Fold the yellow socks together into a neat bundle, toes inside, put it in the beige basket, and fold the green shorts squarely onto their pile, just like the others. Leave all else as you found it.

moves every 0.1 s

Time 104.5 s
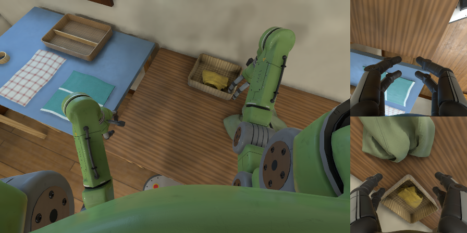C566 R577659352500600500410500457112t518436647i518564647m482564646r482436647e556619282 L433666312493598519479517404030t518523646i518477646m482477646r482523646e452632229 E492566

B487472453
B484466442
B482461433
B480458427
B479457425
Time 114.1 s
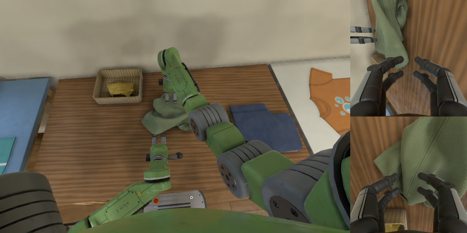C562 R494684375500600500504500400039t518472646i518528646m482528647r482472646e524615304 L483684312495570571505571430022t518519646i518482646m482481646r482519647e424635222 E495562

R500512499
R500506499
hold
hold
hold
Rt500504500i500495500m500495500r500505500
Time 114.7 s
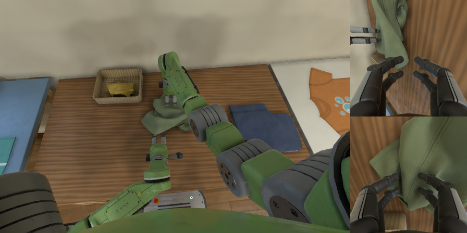C562 R494689375500600500504500400039t518472646i518528646m482528647r482472646e524616304 L483684312495570571505571430022t518519646i518482646m482481646r482519647e424635222 E495562

hold
Rt500504500m500495500
Rt500504500i500495500m500495500r500505500
Rt500504500i500495500m500495500r500505500
Rt500504500m500495500r500505500
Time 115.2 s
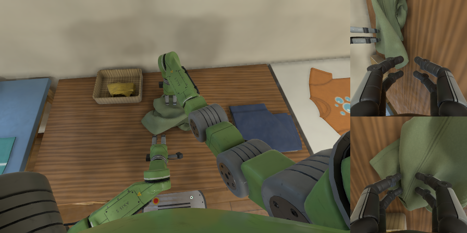C562 R494689375500600500504500400028t518478646i518522646m482522647r482478646e524616304 L483684312495570571505571430022t518519646i518482646m482481646r482519647e424635222 E495562

Rt500504500i500495500m500495500r500505500
Rt500504500i500495500m500495500r500505500
Rt500504500m500495500r500505500
Rt500504500i500495500m500495500r500505500
Rt500504500i500495500m500495500r500505500
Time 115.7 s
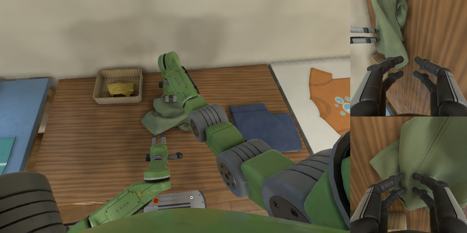C562 R494689375500600500504500400014t518485646i518515647m482514647r482486647e524616304 L483684312495570571505571430022t518519646i518482646m482481646r482519647e424635222 E495562

Rt500504500i500495500m500495500r500505500
R501499498t500504501i500495500m500495500r500505500
Rt500504501i500495500m500495500r500505500
R501500498t500504500i500495500m500494500r500506500
Rt500506500i500494500m500494500r500506500
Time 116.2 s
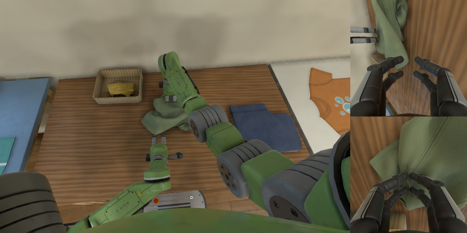C562 R494688374500600500504500400003t518490647i518509647m482509647r482491647e524616304 L483684312495570571505571430022t518519646i518482646m482481646r482519647e424635222 E495562

R500500498t500506500i500494500m500493499r500507499
R500500498t500506499i500493499m500491498r500509498
Rt500508499m500495498r500506498
R501500498t500514493i500481490m500479490r500520490
Rt500524486i500467479m500465478r500534478
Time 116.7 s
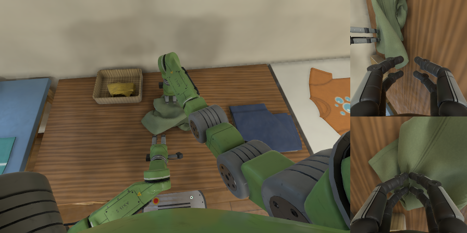C562 R494689374500600500504500400000t518493649i518508649m482508649r482492649e524617303 L483684312495570571505571430022t518519646i518482646m482481646r482519647e424635222 E495562

R501499498t500532479i500456468m500455468r500544468
R501499498
Rt500528482i500462472m500456468
R500500499
hold
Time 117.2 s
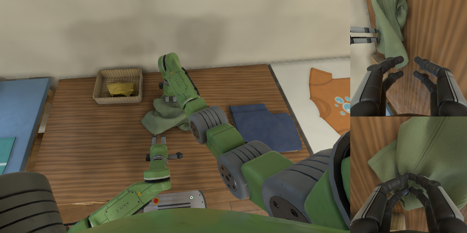C562 R494689373500600500504500400000t519496647i518504647m482507648r482492648e524617303 L483684312495570571505571430022t518519646i518482646m482481646r482519647e424635222 E495562

R500500498
hold
Ri500460471
R501499499
hold
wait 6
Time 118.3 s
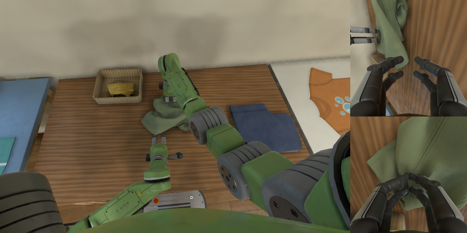C562 R494689373500600500504500400000t519496647i518505647m482507648r482492648e525617303 L483684312495570571505571430022t518519646i518482646m482481646r482519647e424635222 E495562

R501496500498500500500t500524484i500465475m500462473r500539473
R501492502495500500500t500503494i500489491m500486489r500515489
R501489504493500500500t500478499i500519499m500516498r500484498
R500489504491500500500t500472500i500531500m500528498r500472498
R500491504490500500500m500532500r500468500
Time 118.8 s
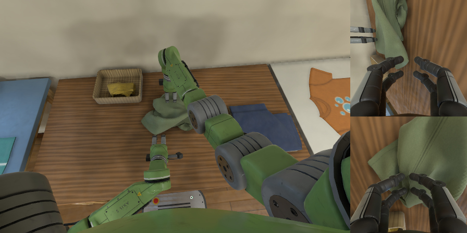C562 R494686374500600490504490401021t519479646i518516646m482517646r482483646e523610310 L483684312495570571505571430022t518519646i518482646m482481646r482519647e424635222 E495562

R501494505490500499500t500486500m500520500r500480500
R501497504492500500500i500508500m500507500r500493500e492461531 Le501499500
R501497500495500500500
R501497497t500499500m500499500e497482510
R501496498500500500500r500501500e499489504 Le501502500
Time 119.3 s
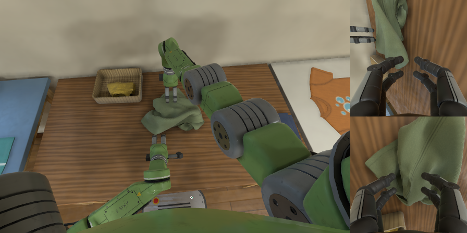C562 R494684375501597477504477403054t519465646i518535646m482536646r482464646e520593322 L483683312495570571505571430022t518519646i518482646m482481646r482519647e424634222 E495562

R501498498m500499500
hold
hold
hold
hold
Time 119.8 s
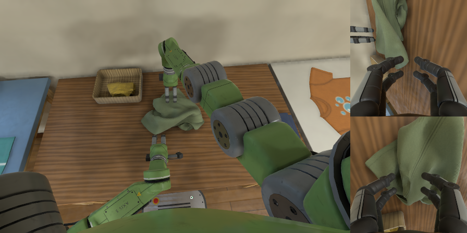C562 R494683375501597478504478403054t519465646i518535646m482536646r482464646e519592323 L483683312495570571505571430022t518519646i518482646m482481646r482519647e424634222 E495562

hold
R501502497e501507497
R501505496501500500500
R502508496502500500500
R502509495503500501500e504522488
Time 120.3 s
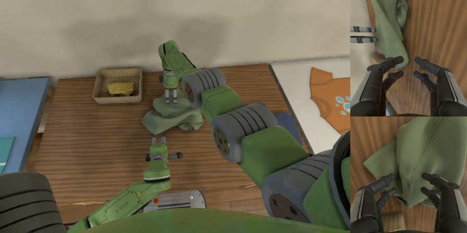C562 R494685375501598479504479402054t519465646i518535646m482536646r482464646e520596321 L483683312495570571505571430022t518519646i518482646m482481646r482519647e424634222 E495562

R502511495503500501500e505523487
R502511495503500500500e503517489
R502509496503500500500e502511492 Le501501500
R501506497
R501503497501500500500
